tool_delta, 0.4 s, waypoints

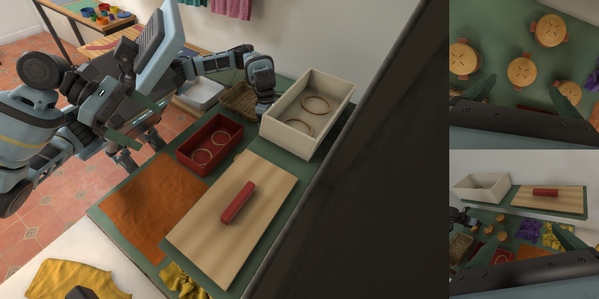R -175 367 368, 81 57 -13, -16 1 -99, 110. L 197 676 689, 22 97 -14, -54 0 -84, 110. Base. Camera 817, 1 78 63, 100 -1 0

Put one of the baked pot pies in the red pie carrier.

R500500500 L499496611500500500500 B500500500
